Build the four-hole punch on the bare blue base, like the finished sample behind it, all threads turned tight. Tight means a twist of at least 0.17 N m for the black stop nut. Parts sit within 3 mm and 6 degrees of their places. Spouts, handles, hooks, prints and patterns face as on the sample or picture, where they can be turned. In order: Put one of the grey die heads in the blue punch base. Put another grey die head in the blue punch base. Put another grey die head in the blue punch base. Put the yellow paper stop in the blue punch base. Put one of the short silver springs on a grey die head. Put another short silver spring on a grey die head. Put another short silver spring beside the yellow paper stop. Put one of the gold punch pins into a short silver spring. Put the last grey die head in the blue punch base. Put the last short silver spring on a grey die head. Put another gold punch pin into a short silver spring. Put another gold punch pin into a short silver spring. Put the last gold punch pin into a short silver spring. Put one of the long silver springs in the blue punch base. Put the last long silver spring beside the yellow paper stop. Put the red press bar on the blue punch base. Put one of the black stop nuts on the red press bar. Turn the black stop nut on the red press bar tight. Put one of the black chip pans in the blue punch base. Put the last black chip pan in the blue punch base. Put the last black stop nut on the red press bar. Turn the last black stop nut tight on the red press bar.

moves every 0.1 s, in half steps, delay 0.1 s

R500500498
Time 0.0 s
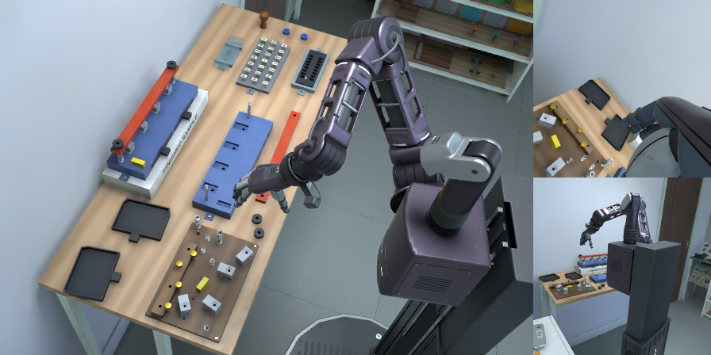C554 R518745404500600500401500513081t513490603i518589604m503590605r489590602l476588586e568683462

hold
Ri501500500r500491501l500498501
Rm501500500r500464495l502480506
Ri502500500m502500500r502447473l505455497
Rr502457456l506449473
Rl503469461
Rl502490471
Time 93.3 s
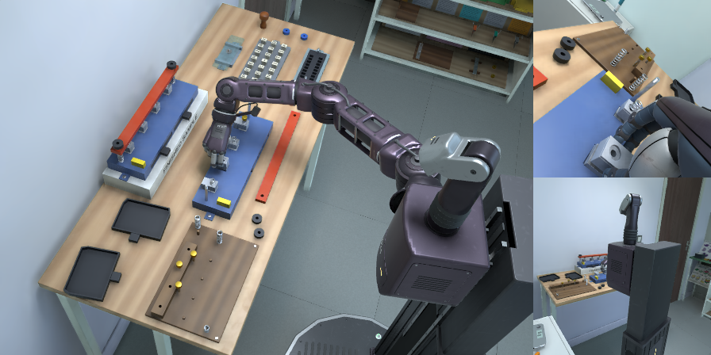C554 R494813485501600498471498404018t511524604i519554605m504555605r491536547l482535543e560758492

hold
R502496498500502502500
R504494499502506502500
R505496497502508502500
R503500496502506502500
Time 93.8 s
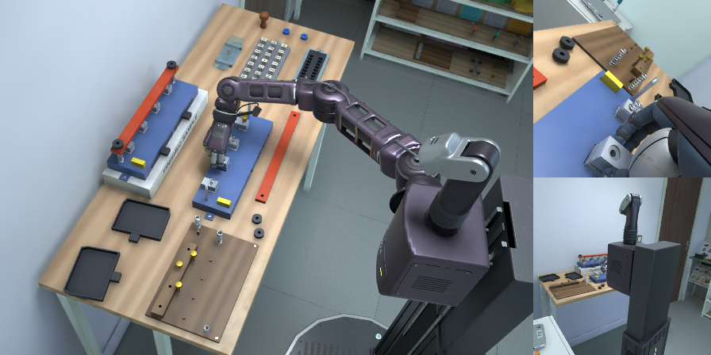C554 R494813485500600498468498405018t511524604i519554605m504555605r491536547l482535543e562758494

R501504496
R501506496500500502500
R502510498
R502498498500500500500t504524491
hold
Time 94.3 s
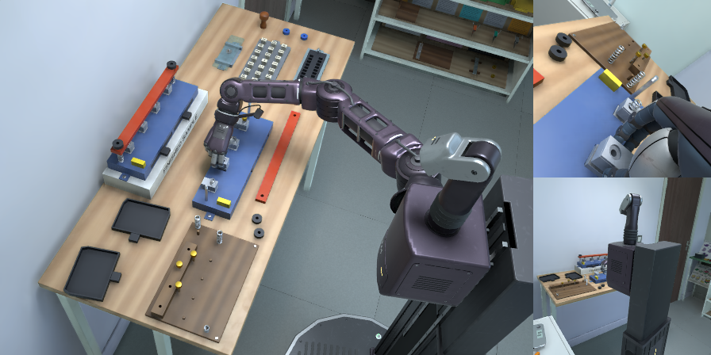C554 R494814485498600499467498406018t511524604i519554605m504555605r491536547l482535543e563758494

hold
hold
hold
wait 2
R502498498
R502498498500500498500
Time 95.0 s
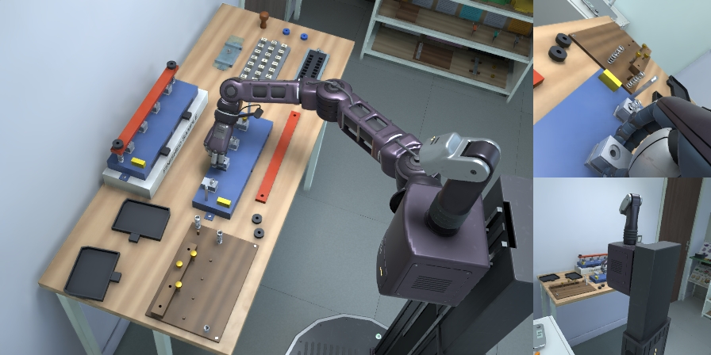C554 R494813485499600499466498406018t512524604i519554605m504555605r491536547l482535543e563758494

R502504498
R502508498
R502512498
R502496498
hold
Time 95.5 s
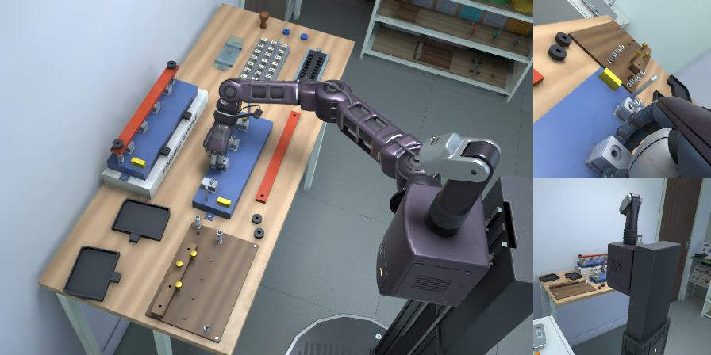C554 R494815485500600499467498406018t512524604i519554605m504554605r491536547l482535543e562759494

hold
hold
hold
hold
R502496498
R502494498
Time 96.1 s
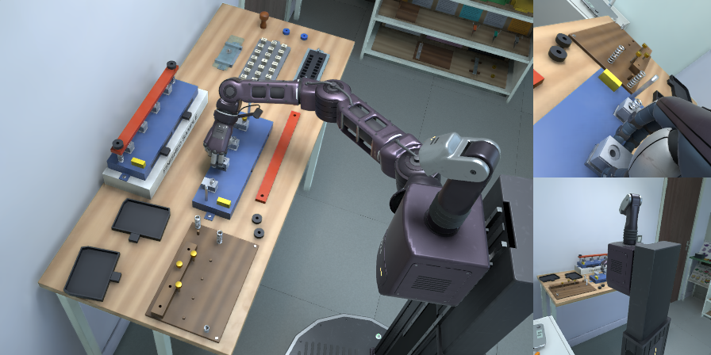C554 R494814485500600499466498406018t512524604i519554605m504554605r491536547l482535543e563759494

R500492498500500498500
R500496498501500496500
R499502496
R501506496
R501508496
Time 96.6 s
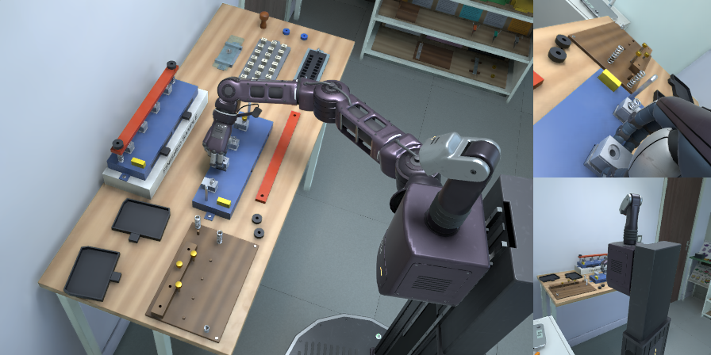C554 R494813485501600499466499406018t512524604i519554605m504554605r491536547l482535543e561758493

R500498498
hold
hold
hold
R503498496
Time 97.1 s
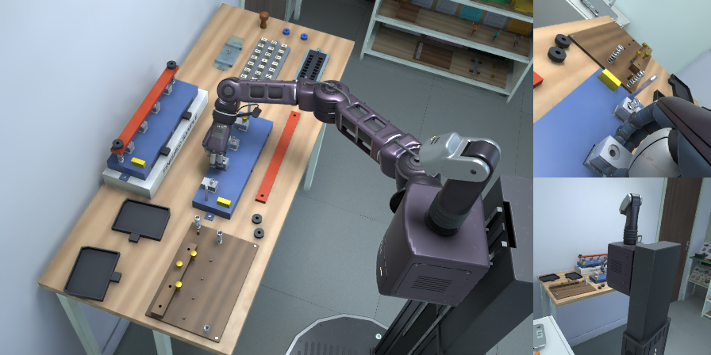C554 R494813485501600499466499406018t512524604i519554605m504554605r491536547l482535543e561759493

hold
hold
R503498496502498500500
R503500496
R501500496500498500500
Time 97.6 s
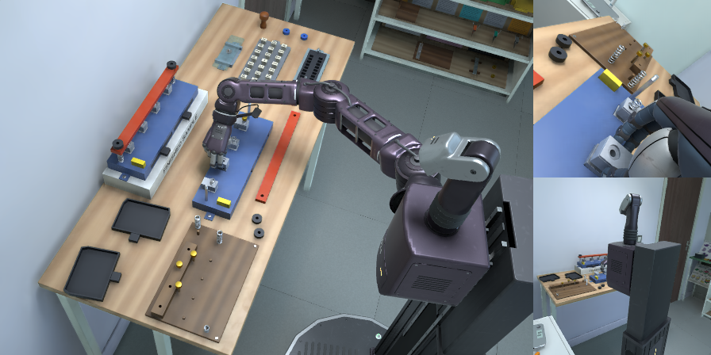C554 R494814485501600500467500405018t512524604i519554605m504554605r491536547l482535543e561758493

R501500496
R503500496
R502502498
hold
R502500498
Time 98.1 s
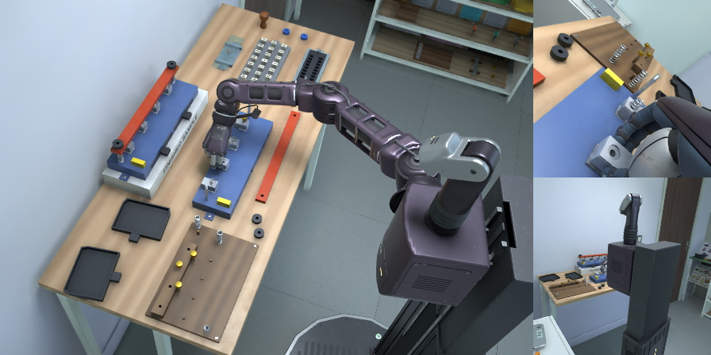C554 R494815485501600499468500405018t512524604i519554605m504554605r491536547l482535543e561759493

R503500496
R502502498
R502500498
hold
hold
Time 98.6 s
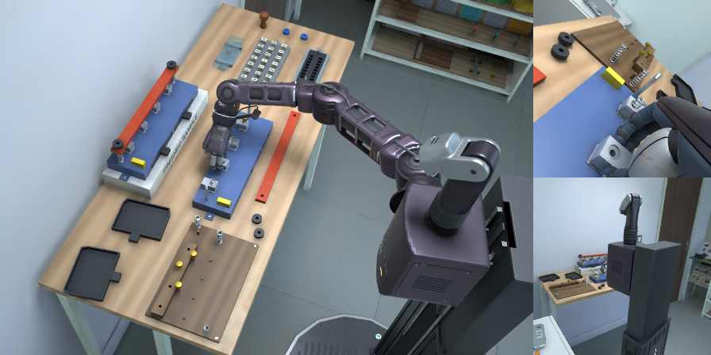C554 R494815485501600499468500405018t512524604i519554605m504554605r491536547l482535543e561759493

Rt501513497i499493498m500494498
Rt500499500i500499500m500499500
Rt500498500i500502500m500502500
Rt500497500i500504500m500504500
Rt500495500i500507500m500507500r500500501l500500501
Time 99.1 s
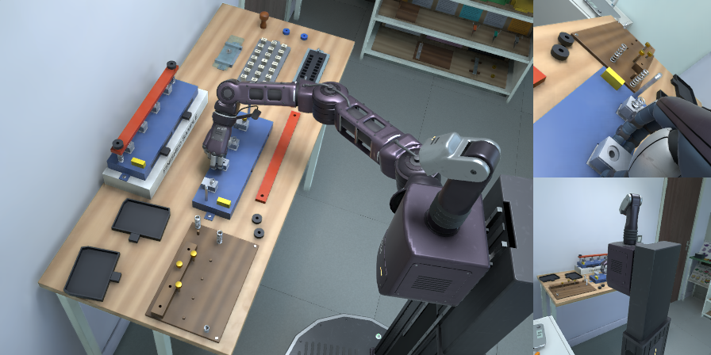C554 R494815485501600499468500405024t512520604i519556605m504556605r491536547l482535543e561759493

Rr500499504l500499503
Rm501503500r500499503l500499502
Rt501499500m501501500r500499505l501499504
R500488498r500500503l500500503
R503470496r500501503e503480507
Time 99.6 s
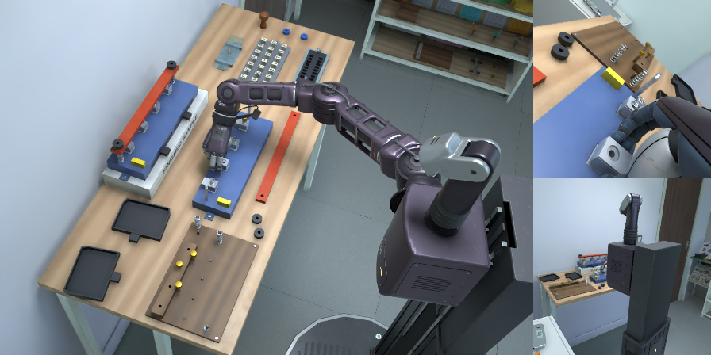C554 R494814485502600499468500405033t513516604i520562605m505562605r491535553l482534548e561759493

R502452480r500500502l500500501e510468512
R501444449500504500500
R500448419500506500500l501500501
R500454398500506500500r500499501
R499468392500506500500l500500501
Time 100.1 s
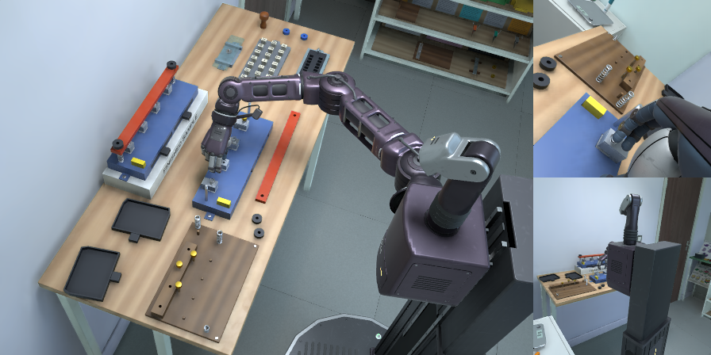C554 R494802471502600500465500406033t513516604i520562605m505562605r491534555l482534549e564752496

R498482386500508500500l500499501
R498498384500508500500
R500508386500508502500
R500514386500508502500
R500514386498508500500e460502473
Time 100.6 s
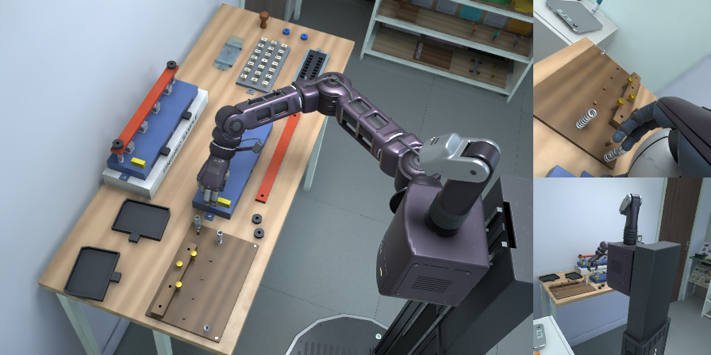C554 R493802442501600500458501409033t513516604i520562605m505562605r491534555l482533550e559753493

R498514384498508500500e457500468
R498514384500508502500e452502461
R498514384500508502500e451502457
R500514386500508500500
R500514386500508500500
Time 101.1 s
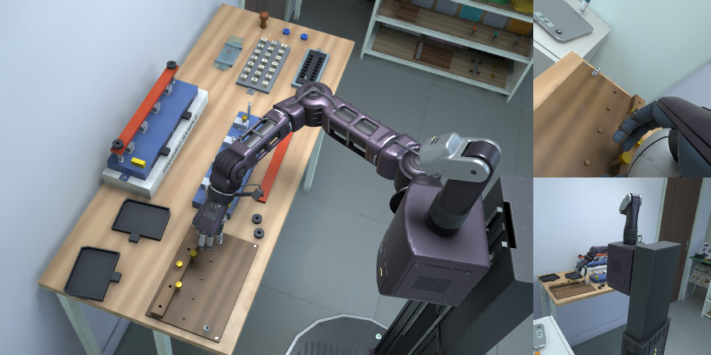C554 R493806412501600500452500412033t513516604i520562605m505562605r491534555l482533550e546753482

R498516386500508500500
R498516386500508502500
R498514384500508502500
R500514388500506502500e456510417
R501514394500506500500e462510416
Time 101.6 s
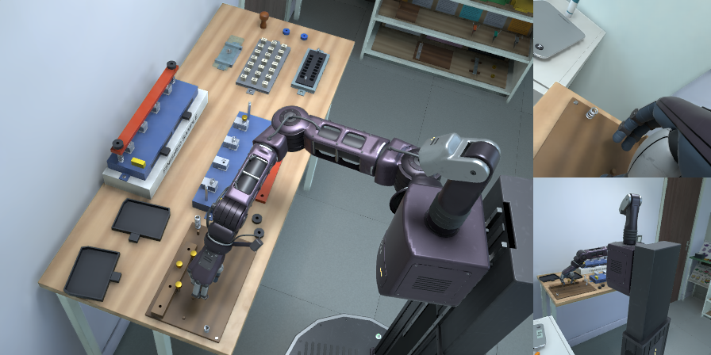C554 R492810383501600500447500415033t513516604i520562605m505562605r491534555l482533550e533756462

R501510413500506500500e472510428
R501508437e483508448
R501504462500504502500
R501500484500502502500
hold
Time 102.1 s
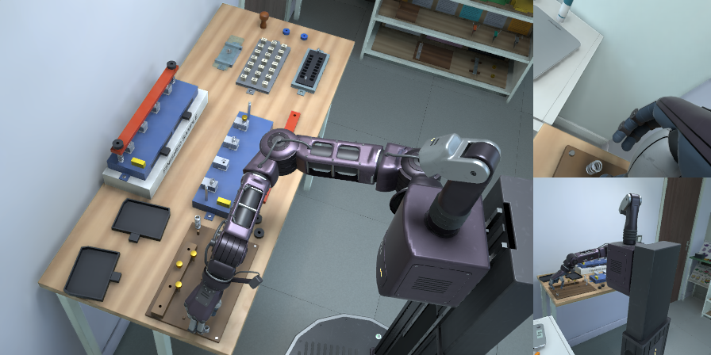C554 R492812369500600500443500418033t513516604i520562605m505562605r491534555l482533550e529758450

hold
hold
R502512498t500505500i500495500m500495500
R502526500
R502536500t500505500
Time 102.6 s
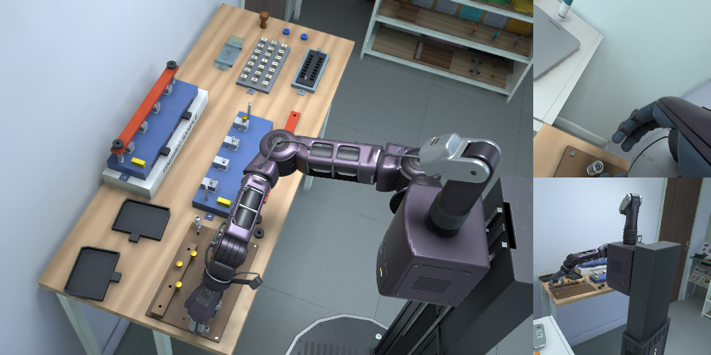C554 R492814369500600500444500417026t513520604i520558605m505558605r491534555l482533550e529759450

R502538500t500504499m500498499
R502534498t501512497i500494499m500494498r500500498l501500498
R500524498t500504499i500497499m500497499r501500500l501500500
Rt501511497i499494498m500494498r500500498l500500499
R502502498t499494502i500503501m500503502r500500501l500500501
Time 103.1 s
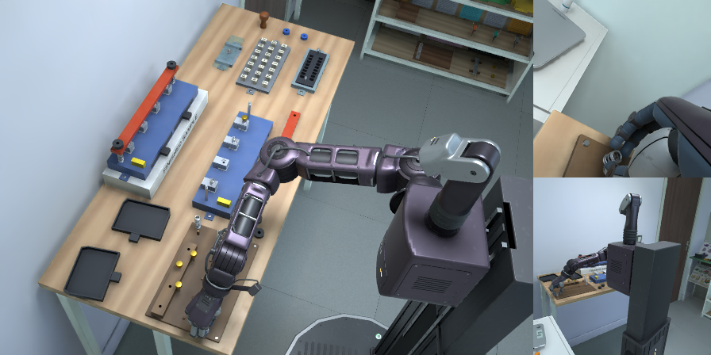C554 R492822369500600500444500417011t514529602i519553604m505553604r492534554l482533549e530764449

R502500498m500504502
Rt499491502i501504501
Rt500496501m500502500
Rt500505500i500495500m500495500
Ri500495500
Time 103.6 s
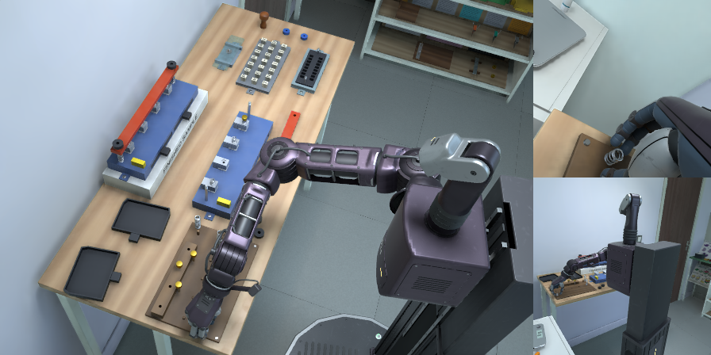C554 R492822369500600500444500417020t513523605i520556605m505555605r492534555l482533550e530764449

Rt500506500i500495500m500495500
Rt500505500i500495500m500494500
Rt500504500i500495500m500494500
Rt500505500i500494500m500494500
Rt500503499i500498499m500499499
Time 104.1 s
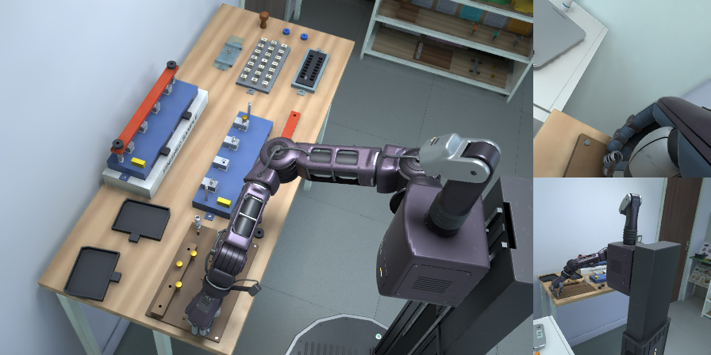C554 R492822369500600500444500417007t513529605i520548606m505547606r492534555l482533550e530764449

Rt501508497i499497498m500498498r500500499l500500499
Rt501513495i499496498m500496497r500500497l500500498
Rt501513495i499494498m500494497l501500498
R502488498t501511496l501501498
R502468498r500500498l501501498
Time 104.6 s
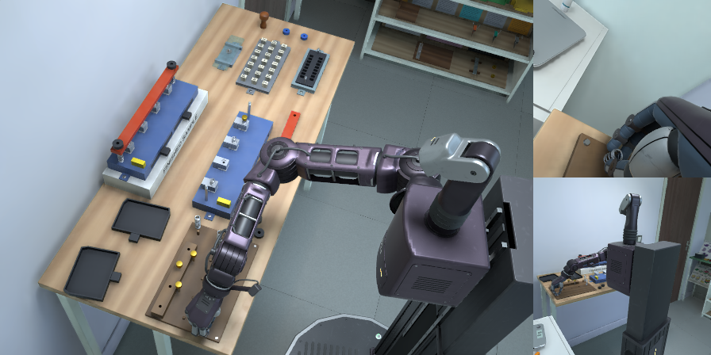C554 R492821369500600500444500417004t513531604i521549606m506547605r492534553l482533548e530763449

R501454516500500502500r500500498
R504450545495500503500r500500498l500500498
R505454576493500503500e524470580
R507462599493502505500r500500498l500500498e538474594
R505472609491502506500e551484599
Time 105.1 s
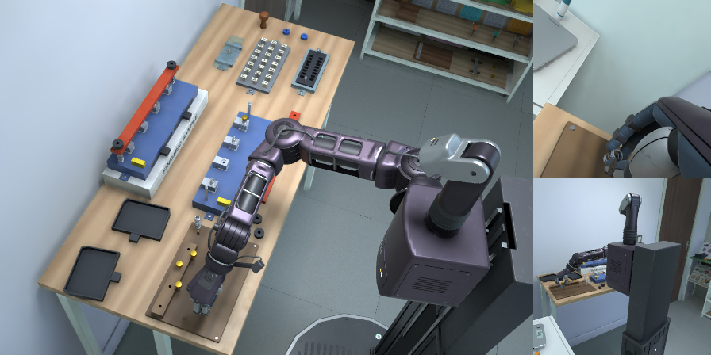C554 R492810383497600496443495418004t513531604i521549605m506547605r492534550l482534545e535757464

R507478611491500506500e560486596
R507484611491500506500i498493497r500501499l500501499
R507486611491502506500
R507486611491502504500
R507486611493502505500i498494498r500501499l500501499
